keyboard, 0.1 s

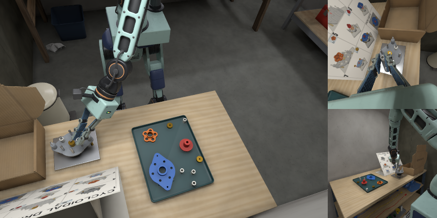R -233 683 321, -50 74 -45, -68 0 74, 14. Base. Camera 806, 6 83 55, 100 -8 0

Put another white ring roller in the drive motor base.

> f11 x14
